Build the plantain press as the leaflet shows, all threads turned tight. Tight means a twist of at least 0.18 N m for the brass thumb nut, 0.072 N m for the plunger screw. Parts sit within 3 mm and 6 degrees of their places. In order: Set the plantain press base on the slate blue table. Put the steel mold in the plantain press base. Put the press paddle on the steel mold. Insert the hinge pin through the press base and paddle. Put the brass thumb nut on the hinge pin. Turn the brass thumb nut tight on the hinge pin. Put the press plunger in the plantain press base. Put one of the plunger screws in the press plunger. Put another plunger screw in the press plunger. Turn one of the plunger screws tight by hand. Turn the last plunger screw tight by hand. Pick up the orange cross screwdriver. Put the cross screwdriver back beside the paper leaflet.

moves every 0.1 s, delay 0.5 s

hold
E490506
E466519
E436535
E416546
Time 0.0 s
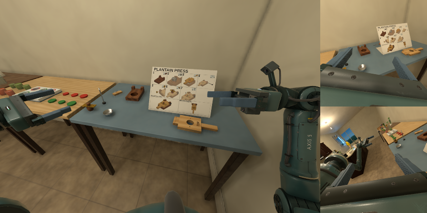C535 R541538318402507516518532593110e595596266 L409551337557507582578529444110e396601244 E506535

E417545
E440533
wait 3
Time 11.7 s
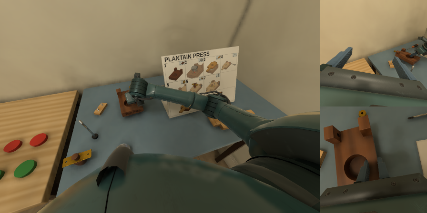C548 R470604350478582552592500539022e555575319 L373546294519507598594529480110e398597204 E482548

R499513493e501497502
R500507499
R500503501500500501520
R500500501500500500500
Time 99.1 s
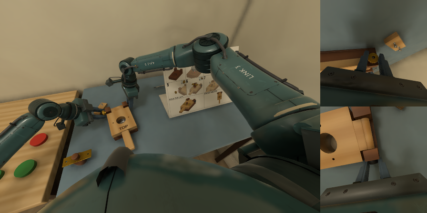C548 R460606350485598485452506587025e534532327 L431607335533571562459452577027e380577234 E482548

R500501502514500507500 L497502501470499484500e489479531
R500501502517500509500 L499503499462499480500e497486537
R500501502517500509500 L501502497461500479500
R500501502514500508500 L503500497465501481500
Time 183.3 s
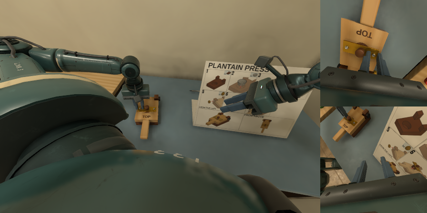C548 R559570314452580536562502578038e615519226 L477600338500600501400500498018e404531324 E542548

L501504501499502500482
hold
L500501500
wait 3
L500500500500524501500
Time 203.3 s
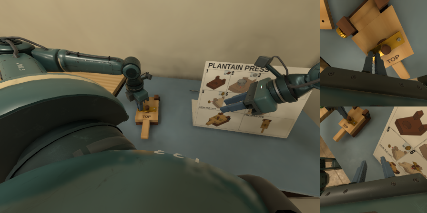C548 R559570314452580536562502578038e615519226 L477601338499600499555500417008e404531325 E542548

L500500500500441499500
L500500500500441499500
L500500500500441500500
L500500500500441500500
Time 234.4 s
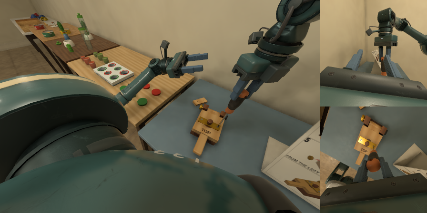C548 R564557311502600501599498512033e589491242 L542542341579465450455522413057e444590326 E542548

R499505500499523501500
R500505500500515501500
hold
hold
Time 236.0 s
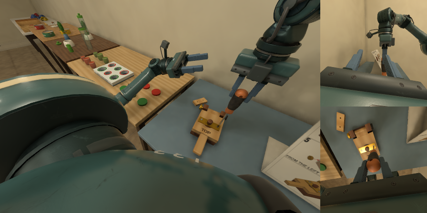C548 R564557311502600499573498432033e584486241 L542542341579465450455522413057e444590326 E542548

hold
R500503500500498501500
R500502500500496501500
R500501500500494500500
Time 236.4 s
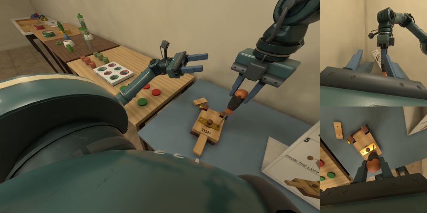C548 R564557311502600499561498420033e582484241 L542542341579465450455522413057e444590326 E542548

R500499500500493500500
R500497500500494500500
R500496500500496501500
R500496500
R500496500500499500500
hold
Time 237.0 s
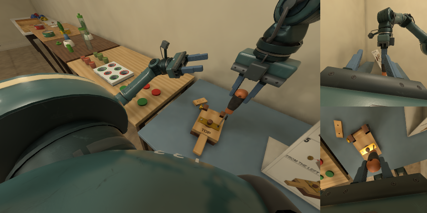C548 R564557311502600499564498424033e582484241 L542542341579465450455522413057e444590326 E542548

hold
hold
hold
hold
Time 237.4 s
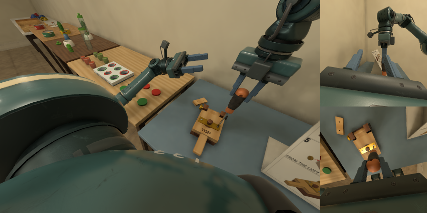C548 R564556311501600499569499428033e583485241 L542542341579465450455522413057e444590326 E542548

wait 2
R500493501501495500500
R500487503502490500500
R498485509506479499500
R495486515509469498500
R493485519512460497500
R492484521513456497500
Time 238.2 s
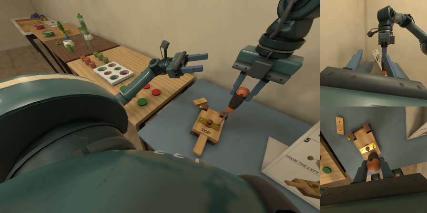C548 R564556311501600499569499428033e583484241 L542542341579465450455522413057e444590326 E542548

R491483522514454497500e512507497
R491482522514454497500e512510499
R490482521514453497500e514514501
R490483520514454497500e514517504
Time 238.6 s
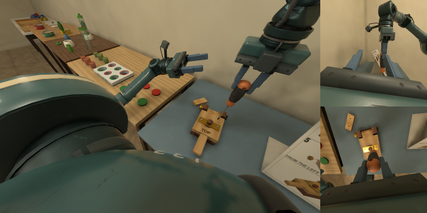C548 R563549315502600509590502457033e585485239 L542542341579465450455522413057e444590326 E542548

R491483519514457497500e511518507
R491485517512460498500e507518509
R492488513510467498500
R493491510508474498500
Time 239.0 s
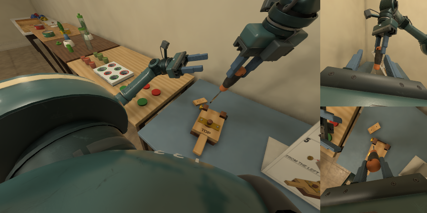C548 R559543324495596526599501515033e589488239 L542542341579465450455522413057e444590326 E542548

R495493507506481498500
R496495505504486499500
R498497503502492500500
hold
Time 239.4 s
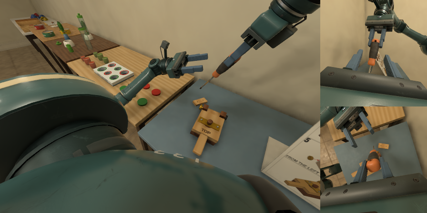C548 R555536332479591536571489569033e593495242 L542542341579465450455522413057e444590326 E542548

hold
hold
hold
hold
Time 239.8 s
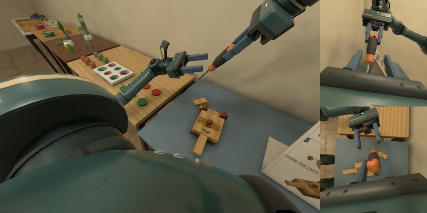C548 R553533335470588536547480586033e593499245 L542542341579465450455522413057e444590326 E542548

hold
L508496499499500501500
L516491497499500502494
L520490494
L520491491500500501495
L517493490
L513494491
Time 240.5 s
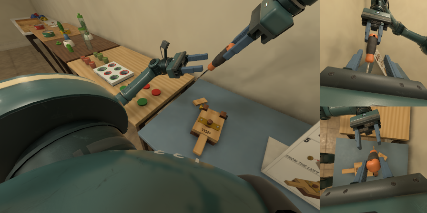C548 R553532335469588536545480587033e593500245 L542542341579465450455522413057e444590326 E542548

L507496495
L503499499
hold
L500500500500500500471
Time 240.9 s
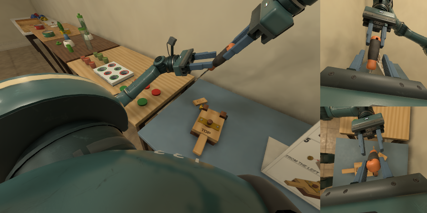C548 R553532335469588536545480587033e593500245 L549539339580466450454520413047e449589328 E542548

hold
hold
hold
hold
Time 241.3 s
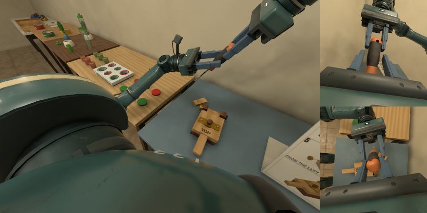C548 R553532335469588536545480587033e593500245 L553537336580466450454520413047e451588329 E542548

hold
hold
hold
R500500500500500500518
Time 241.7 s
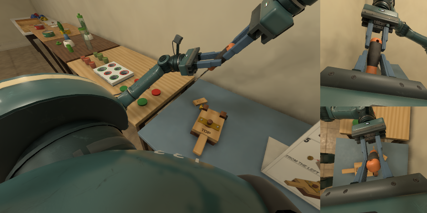C548 R553532335469588536545480587033e593500245 L553537336580466450454520413033e451588329 E542548

R501499500499500500500
R503493498
R504485495
R505475489
R505469485 L500501501
R500470484 L505508505500498504500
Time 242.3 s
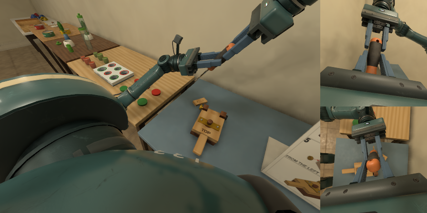C548 R553532335469588536545480587039e593500245 L553537336580466450454520413032e451588329 E542548

R494475485 L511517511501497509500
R492482488 L517529520502495514500
R494490492 L522538526503493518500
R496495496 L526545531504492522500
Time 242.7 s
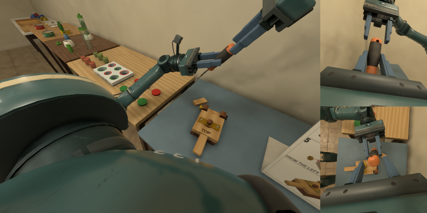C548 R555525332469588535545481587051e593497244 L553537336580466450454520413032e451588329 E542548

L527548534504491523500
L526549535503491524500
L526550535503491524500
L526550535504491525500
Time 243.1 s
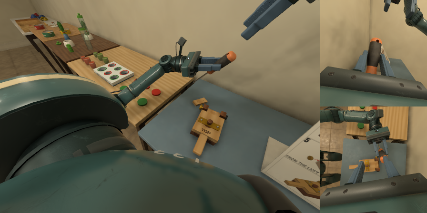C548 R553515327469588536545481587051e593493240 L558546342586479454456515411032e451586331 E542548

L525550535504491524500e529478513
L524547534504491523500
L522545532504491522500
L519538526503492519500
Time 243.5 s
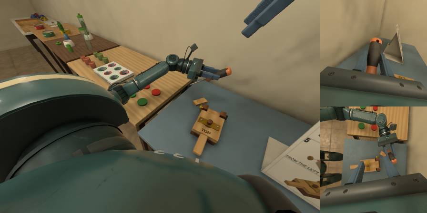C548 R552514326469588535545481587051e592492240 L570566356592512464463506407032e455578338 E542548

L515530521503494516500
R500500500 L511522516502496512500
L508515511501497508500
L504508505501498504500
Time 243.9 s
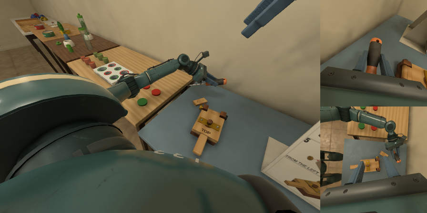C548 R552515326469588535545481587051e592492240 L580587370586544476473501404032e467570343 E542548

hold
L500500500
hold
hold
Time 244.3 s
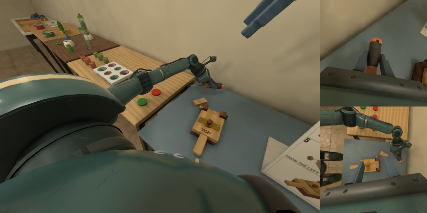C548 R552515326469588535545481587051e592492240 L586599378576563484480499402032e482564343 E542548

hold
hold
B500499497
B501498487
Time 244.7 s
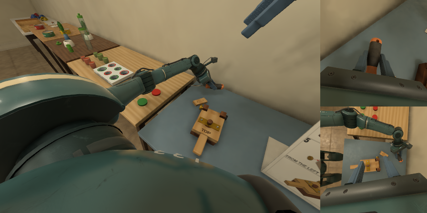C548 R552515326469588535545481587051e592492240 L587601379575564486481500402032e485563342 E542548

B502495473
B502493459
B503491446
B503489436
B504487429
B504487425
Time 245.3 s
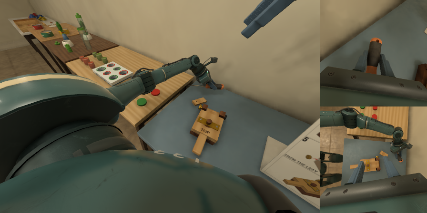C548 R552515326469588535545481587051e593492240 L587601379575564485481500402032e485563342 E542548

B504487424
B504487424
B504487428
B503489436
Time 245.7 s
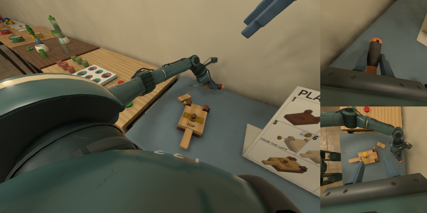C548 R552515326469588535545481587051e592492239 L587601378575564485481500402032e485563342 E542548

B503491446
L499499500500500500500 B502493459
B502495471
B501498485
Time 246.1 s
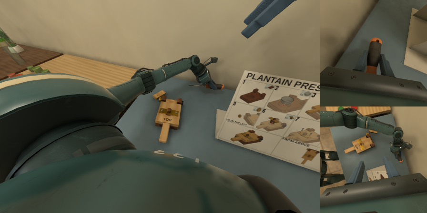C548 R552515326468588535545481587051e593492237 L587601379575564485481500402032e489563342 E542548

hold
hold
hold
hold
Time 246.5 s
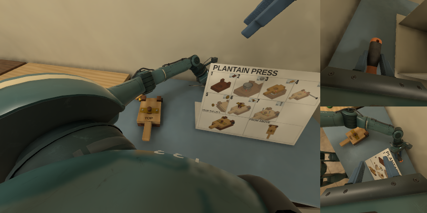C548 R552515326468588535545481587051e592492240 L587600379575564486481500402032e485563342 E542548

L500500500
hold
hold
hold
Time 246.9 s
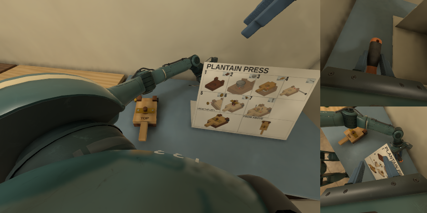C548 R552515326469588535545481587051e592492240 L587600378575564485481500402032e485563342 E542548

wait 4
L500501499
L499509497
L498517495
L498522496
L499521498
L500518499
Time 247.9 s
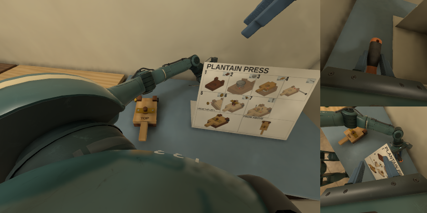C548 R552515326469588535545481587051e592492240 L587601379575564485481500402032e485563342 E542548

L500513499
L499508500
L499503500500500500520
hold
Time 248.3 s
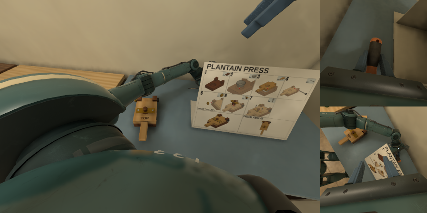C548 R552515326469588535545481587051e592492240 L586607377575564485481500402032e484566341 E542548

hold
hold
hold
hold
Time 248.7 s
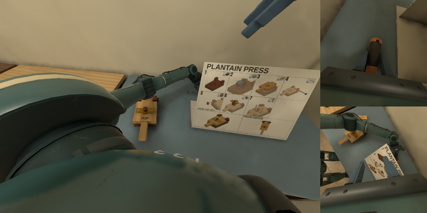C548 R552515326469588535545481587051e592492240 L586613377575564485481500402032e486569339 E542548

hold
hold
L494492501
L487482502
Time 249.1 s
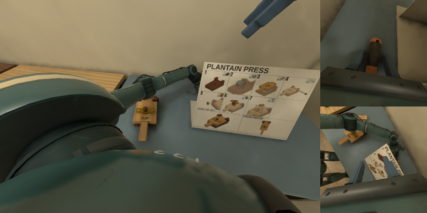C548 R552515326469588535545481587051e592492240 L586613377575564485481500402052e485569339 E542548

L478472503
L471465502
L464459502
L459457500e455484510
L457455500
L457455500
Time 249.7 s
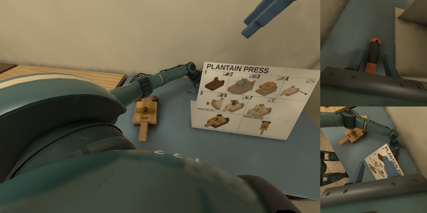C548 R552515326469588535545481587051e592492240 L583608377575564485481500402052e482568341 E542548

L457455500
L457455500
L457456500
L459458500
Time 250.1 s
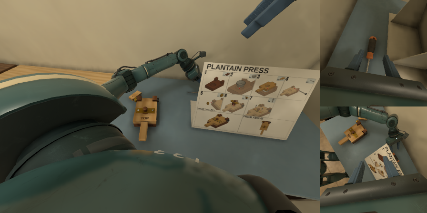C548 R552515326468588535545481587051e592492240 L567591378575564486481500402052e465564346 E542548

L465464500
L473470500
L480479501
L486486500
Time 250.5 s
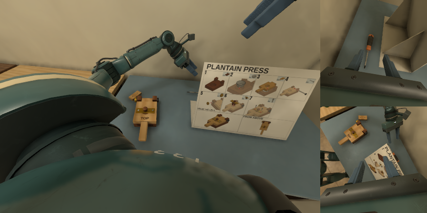C548 R552515326468588535545481587051e592492240 L547570379575564486481500402052e445554347 E542548

L493493500
hold
hold
hold
